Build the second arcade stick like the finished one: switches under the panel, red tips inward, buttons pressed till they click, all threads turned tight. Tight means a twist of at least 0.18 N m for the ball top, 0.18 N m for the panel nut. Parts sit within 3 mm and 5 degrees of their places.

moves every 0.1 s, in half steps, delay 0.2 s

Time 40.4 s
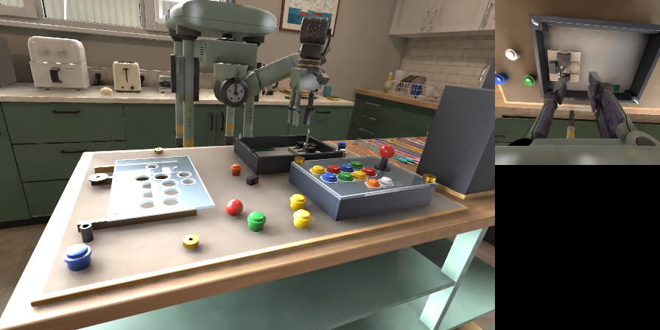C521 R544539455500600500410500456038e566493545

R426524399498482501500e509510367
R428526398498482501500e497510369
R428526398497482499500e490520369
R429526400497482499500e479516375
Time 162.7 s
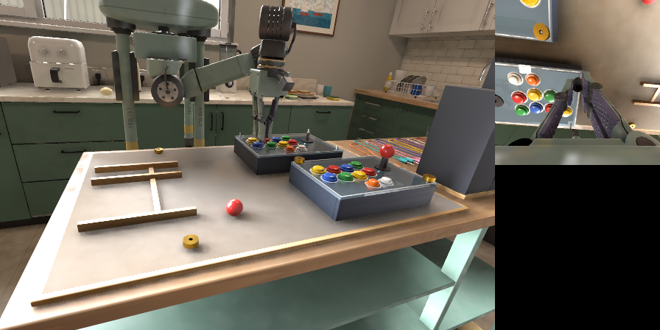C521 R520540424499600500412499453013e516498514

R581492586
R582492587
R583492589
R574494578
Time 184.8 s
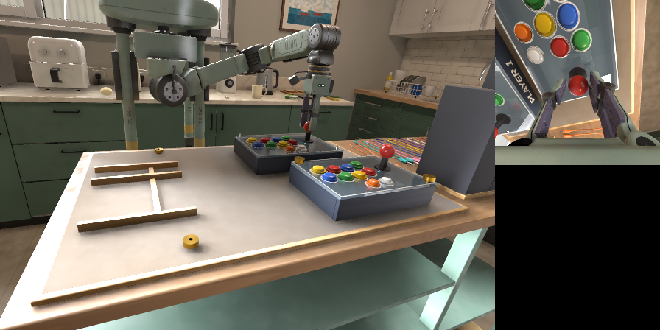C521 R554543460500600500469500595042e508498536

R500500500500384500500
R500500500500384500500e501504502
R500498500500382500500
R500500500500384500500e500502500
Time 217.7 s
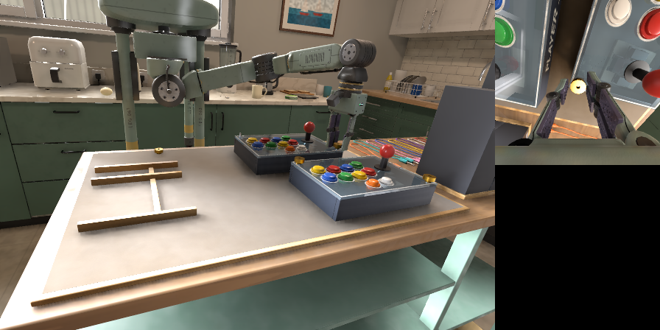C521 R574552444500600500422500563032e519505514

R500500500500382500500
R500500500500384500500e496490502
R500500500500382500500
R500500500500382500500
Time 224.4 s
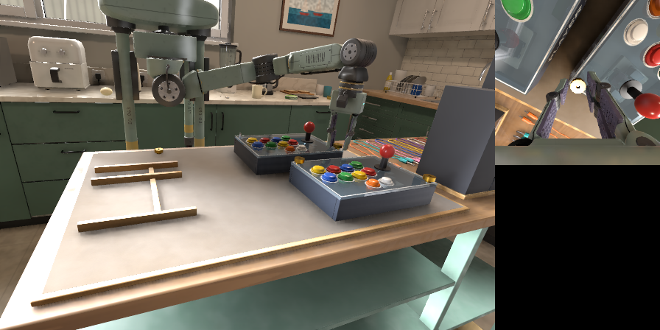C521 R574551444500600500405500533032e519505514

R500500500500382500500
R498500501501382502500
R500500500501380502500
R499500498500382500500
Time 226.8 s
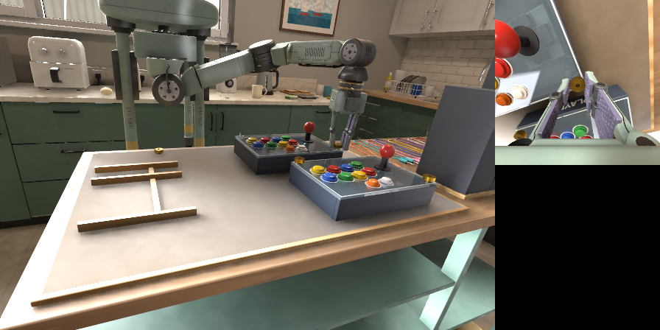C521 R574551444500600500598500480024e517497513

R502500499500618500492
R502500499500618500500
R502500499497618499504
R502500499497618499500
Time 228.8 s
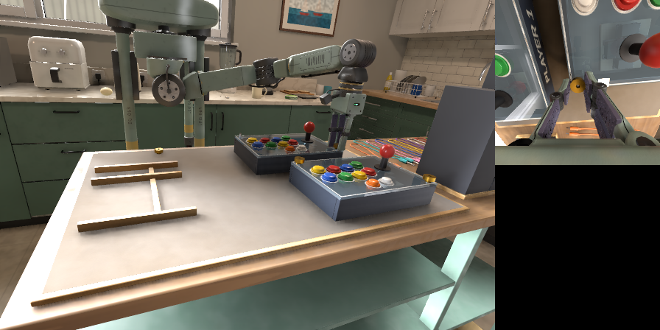C521 R574552444500600500483500599023e520510514

R499500498499608498500
R501500497500568500500
hold
R501500497498504501500
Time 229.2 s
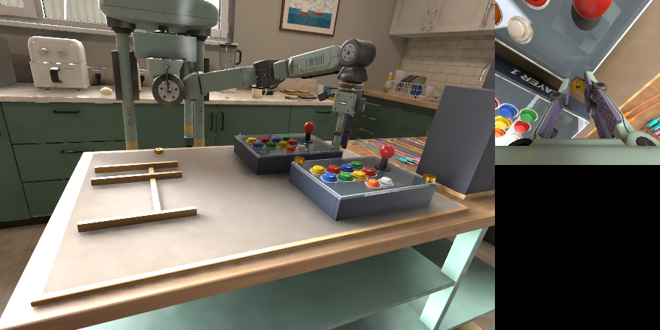C521 R574552444500600500560500580023e520511514

hold
hold
R500500500500500500500
hold
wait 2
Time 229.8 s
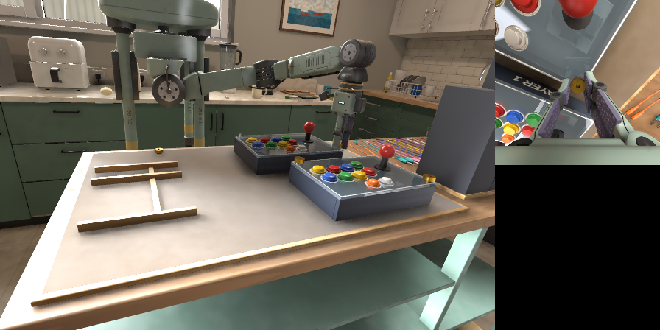C521 R574552444500600500565500576023e520511513

R502500499500460500510
R501500497500420500509
R501498497500396500500
R501498502500388500500
R501500502500384500500
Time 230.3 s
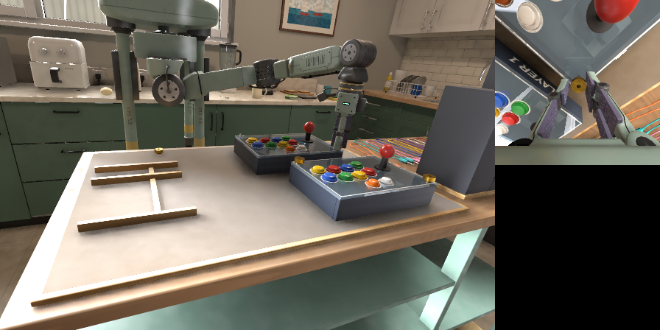C521 R574552443500600500530500595032e520510513

R500500500500382500500
R500500500500384500500
R501500502500384500500
R500500500501382502500
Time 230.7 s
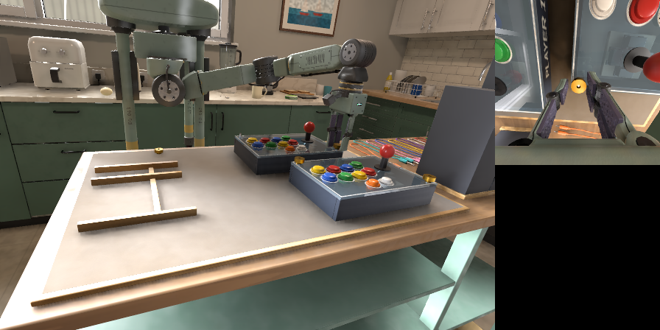C521 R574552444500600500446500584032e520508514

R500500500501384502500
R500500500500380500500
R498500501500380500500
R500498500500384500500
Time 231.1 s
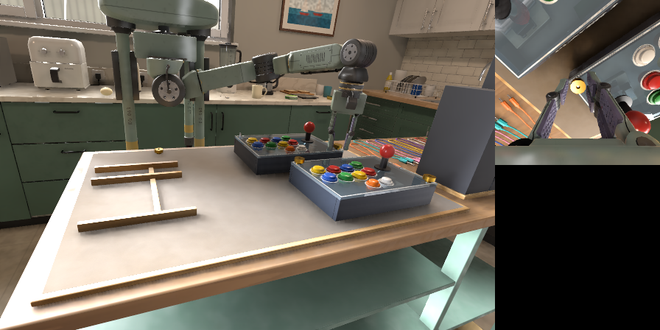C521 R574552444500600500401500510032e519506513

R500500500500380500500
R500500500500384500500
R500500500501382502500
R498500501501382502500
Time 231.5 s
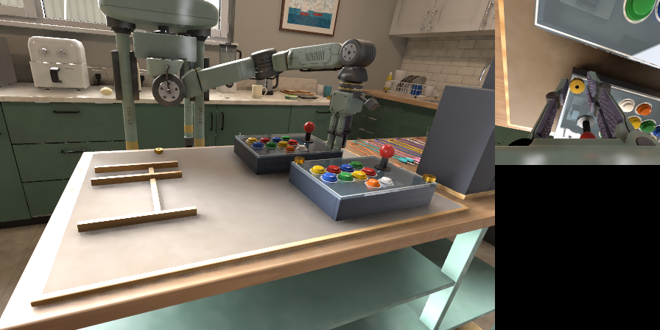C521 R574552444500600500430500429032e518502514

R500500500500382500500
R500498500500384500500
R498500501501380502500
R499500498500382500500e500498500
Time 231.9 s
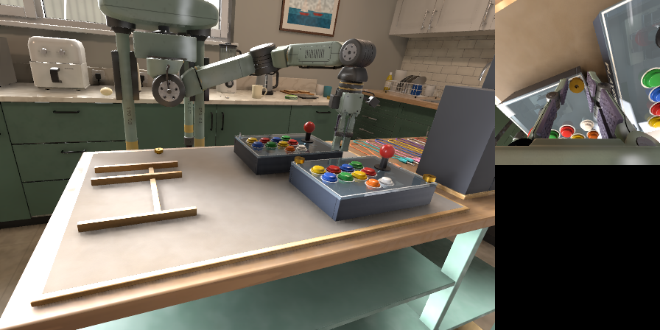C521 R574552444500600500511500401032e517499513

R500500500500382500500
R500500500501384502500e498494496
R500500500501382502500e502506499
R499500498500382500500
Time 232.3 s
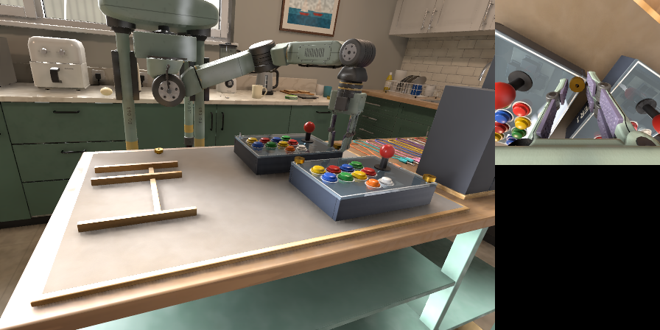C521 R574552444500600500584500446032e516497513

R500500500500390500500e499494498
R500498500500434500500
R500500500500476500500
R500500500500496500500
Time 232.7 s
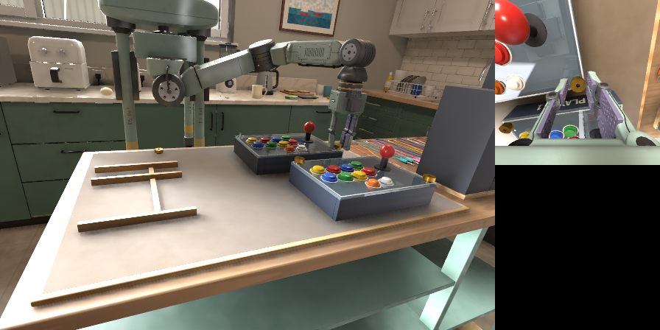C521 R574552444500600499597500524032e516496513

hold
R500500500500506500486
R500500500500540500500
R500500500500576500500
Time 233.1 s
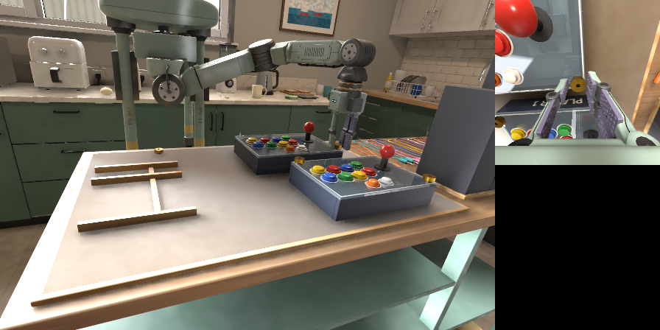C521 R574552444500600499596500529032e516496513

R500500500500600500500
R500500500500612500500
R500500500499618498500
R501500497497618499493
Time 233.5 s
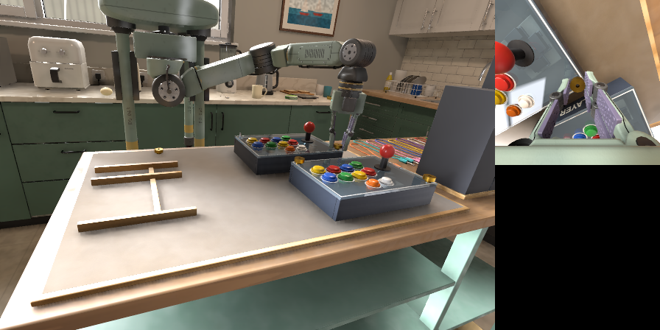C521 R574552444500600500595500470024e517498513

R501500497498618501500
R501500497500618500500
R501500497499618498500
R501500497499620498500
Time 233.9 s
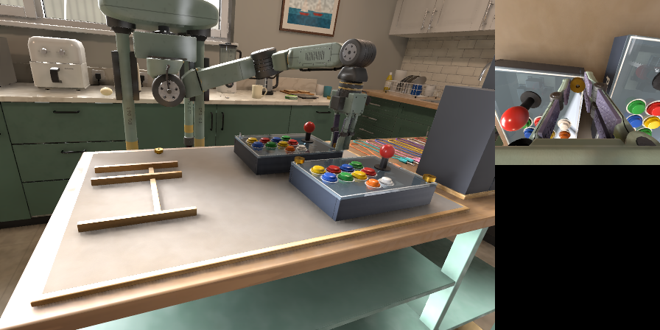C521 R574552444499600500537500407023e518502514

R501500497497618499500
R501500497498618501500
R501500497500618500500
R501500497499618498500
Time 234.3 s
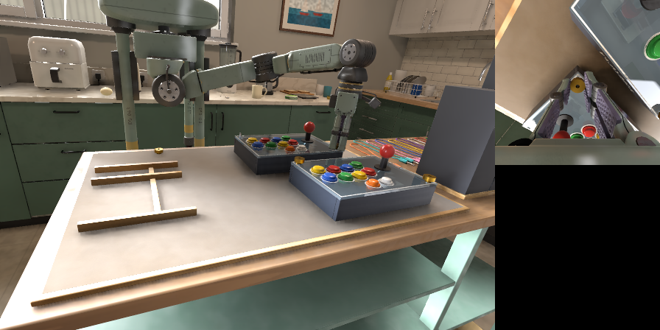C521 R574552444500600500451500413023e519505514

R501500497497618499500
R501500497497620499500
R501500497499618498500
R501500497499618498500
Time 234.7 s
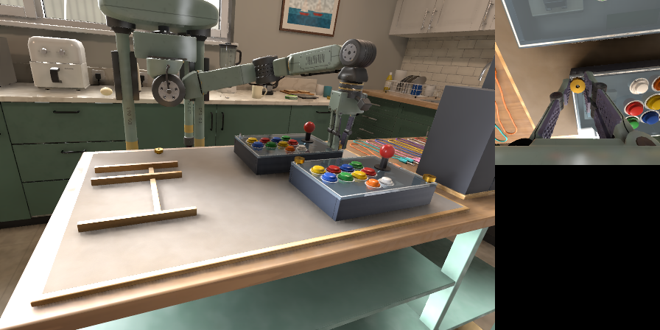C521 R574552444500600500401499484023e520508514

R501500497499620498500
R501500497499620498500
R501500497497618499500e500496500
R501500497497618499500
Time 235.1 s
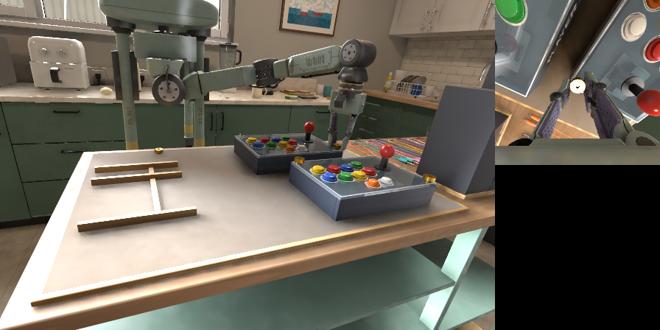C521 R574552444500600500425500567023e520510514

R501500497499618498500e498496501
R501500497499620498500
R501500497497618499500
R501500497497610499500
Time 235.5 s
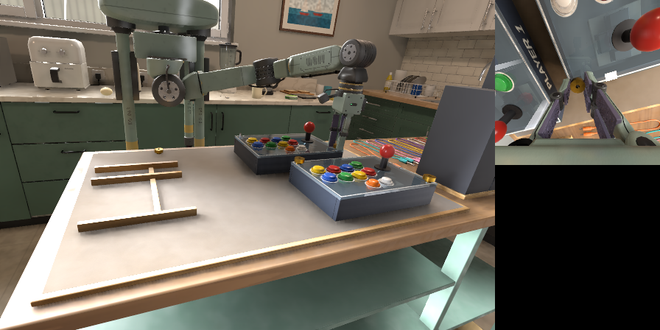C521 R574552444500600500505500600023e520510514

R501500497497568499500
R501500497497522499500
hold
hold
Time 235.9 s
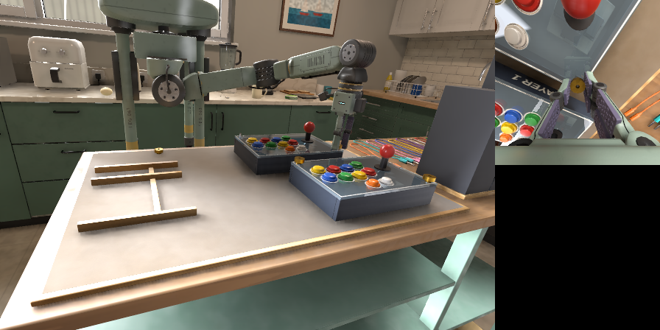C521 R574552444500600500563500577023e520511514

R500500500500500500500
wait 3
R501500497500460500510
R501500497500420500509
R501498497500396500500
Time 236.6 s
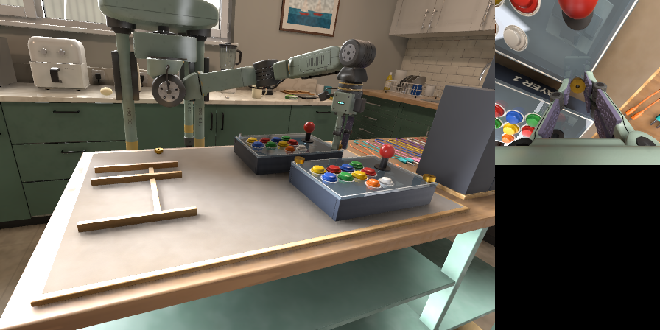C521 R574552444500600500555500583024e520511514

R502498499500386500500
R501500502500382500500
R501502502500384500500
R500500500499382503500
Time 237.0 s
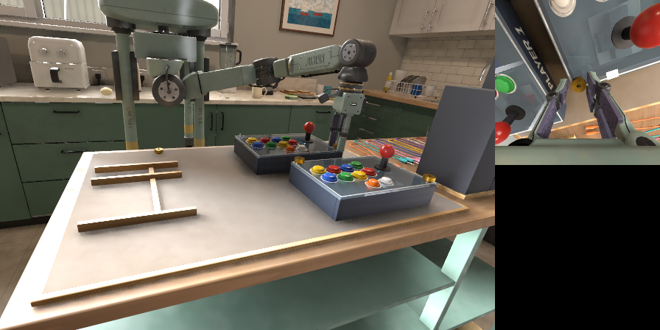C521 R574552444500600500487500599032e520509514

R500500500499384503500
R500500500500384500500
R501500502502382499500
R498500501501382502500
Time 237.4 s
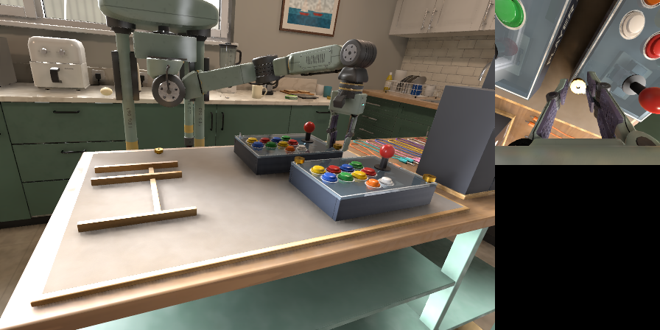C521 R574552444499600499415500552032e519507514

R500500500500382500500
R500498500500382500500
R498500501501382502500
R500500500501382502500
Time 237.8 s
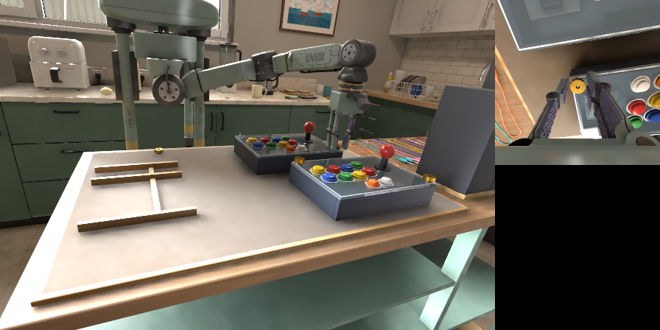C521 R574552444500600500406500467032e519504514

R500500500500382500500
R500500500500380500500
R500498500500384500500
R500498500501382502500
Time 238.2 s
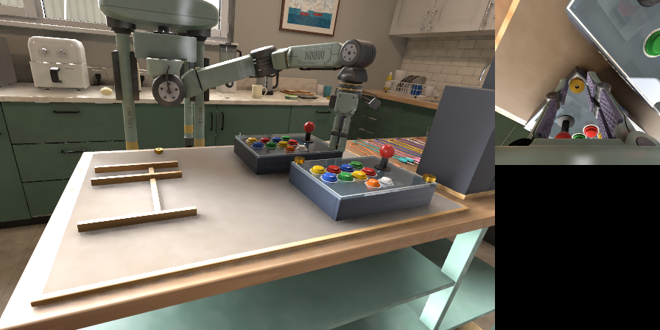C521 R574552444500600499467499406032e517501514

R499500498501380502500
R499500498500382500500e500500500
R500500500500384500500
R501500502501382502500e499496498
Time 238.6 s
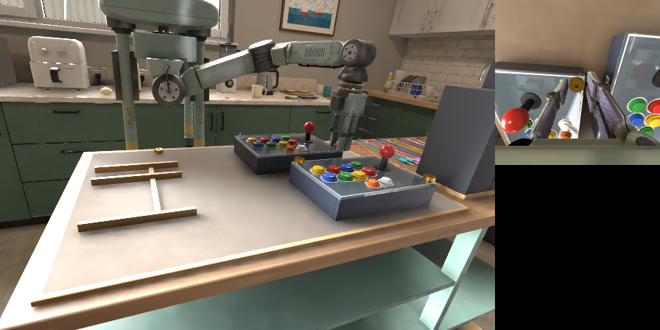C521 R574552444500600500553500415032e516496513

R500500500501382502500e504506498
R499500498500382500500
R500500500500390500500
R500498500501430502500
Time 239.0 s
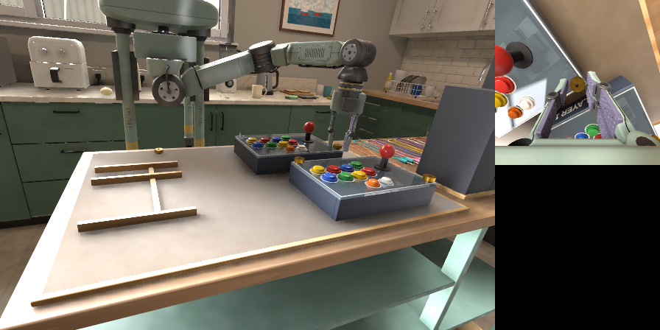C521 R574552444500600499600500498032e516497513

R500500500500474500500
R500502500500496500500
hold
R500500500500508500481
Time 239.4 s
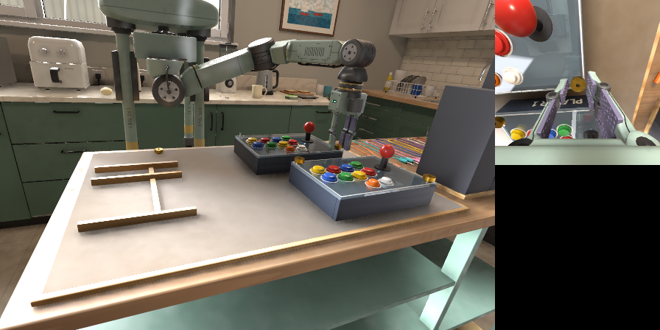C521 R574552444500600500596500529032e515495513

R500500500500538500500
R500500500500574500500
R500500500500598500500
R500500500499614498500
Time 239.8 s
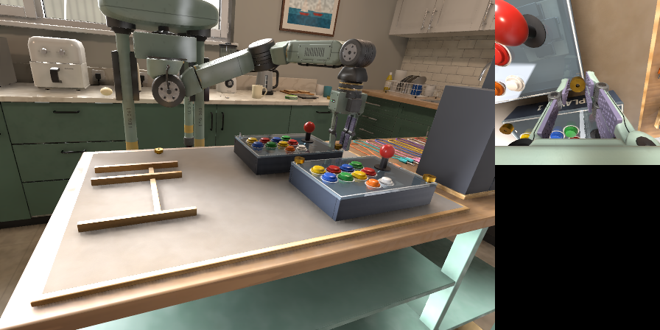C521 R574552444500600500599500510025e516495513

R500500500499616498500
R500500500500618500500
R502500499500618500500
R502500499497620499500
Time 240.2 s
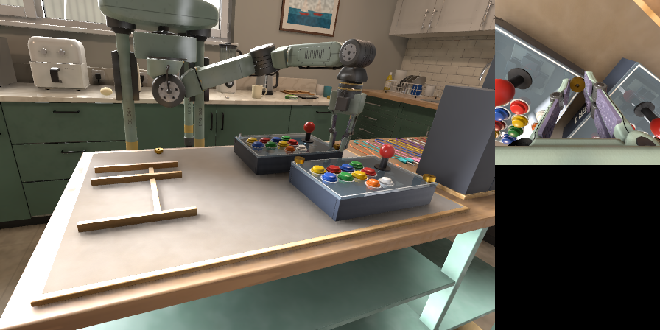C521 R574552444500600500574500433023e517499514

R502500499497620499500
R502500499499616498500
R502500499499616498500
R504500498497620499500
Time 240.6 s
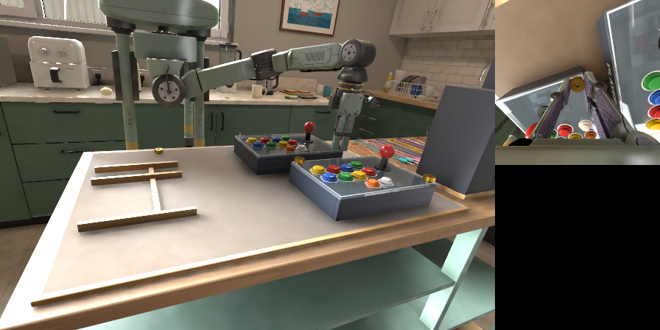C521 R574552444499600500494500400023e518503514

R504500498497620499500
R503500496497618499500
R503500496497618499500
R503500496497618499500
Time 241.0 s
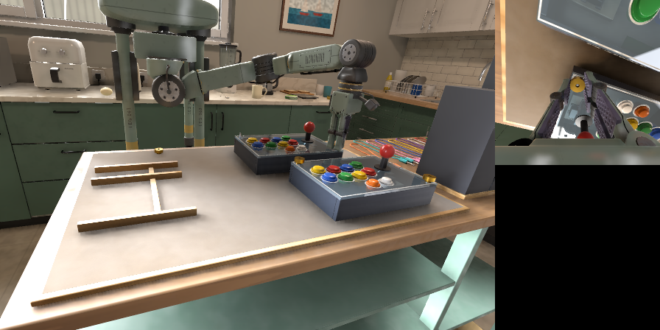C521 R574552444500600500418500443023e519506514

R503500496497618499500
R502500495497612499500
R500500496497590499500
R500500496497566499500
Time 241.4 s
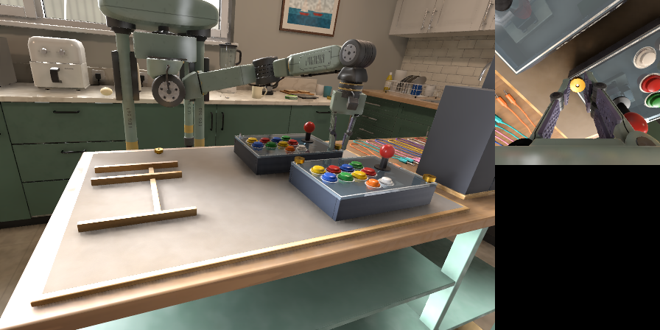C521 R574552444500600500404500527023e520509514

R500500496497556499500
R500500496499554498500
R500500496499554498500
R500500496498554501500
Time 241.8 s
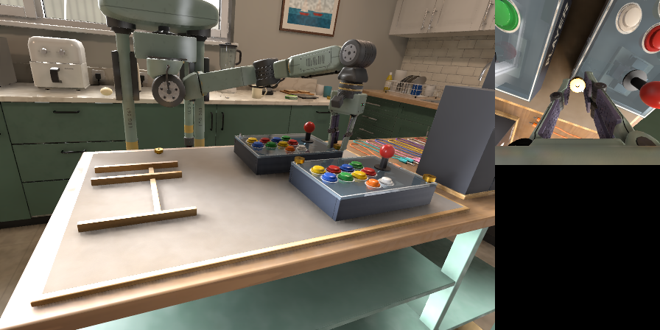C521 R574552444500600500429500570023e520510514

R500500496498554501500
R498500496499550498500e498488501
R500500500500496500500e500500500
hold
